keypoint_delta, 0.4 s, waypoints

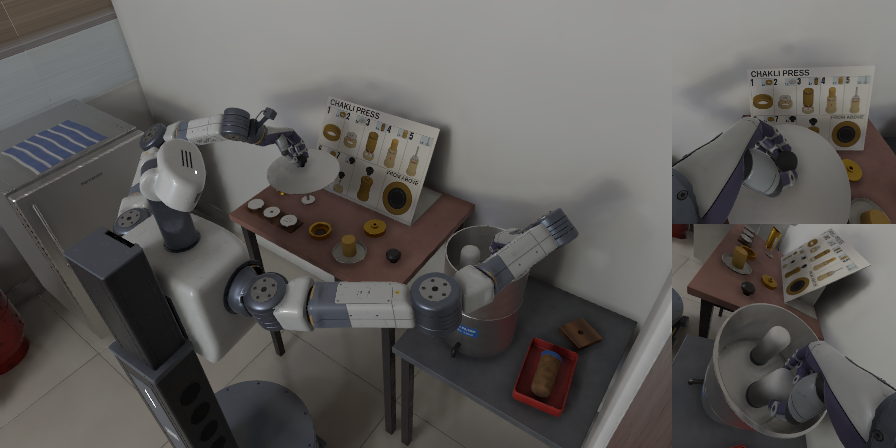R 346 928 882, 0 100 -1, -44 1 90, 27, tips 15 18 124, 15 76 125, 7 44 72, -10 40 64, -21 39 58. L -169 779 1216, 51 84 -19, -35 0 -94, 24, tips 15 -26 124, 22 -66 125, 4 -65 126, -12 -58 121, -28 -62 110. Base. Camera 1210, -6 65 76, 100 8 0

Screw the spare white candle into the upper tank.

R500500499469500514531500490t502516497i502481496m500500496r500500495l501500496 L500499500505500515495500487t505474492i498517494m501508497r500500500 B500500500
